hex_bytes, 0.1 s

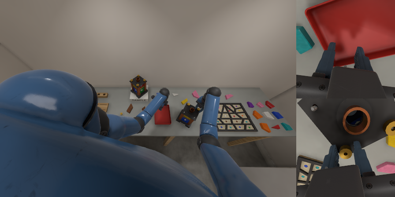R 411 717 377, 0 100 0, -55 0 83, 31. L 124 820 452, 0 100 0, -46 0 -89, 39. Base. Camera 891, 0 83 56, 100 0 0

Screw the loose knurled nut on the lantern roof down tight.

7F78018037FF8017EDFF280080080080080080096A800800800
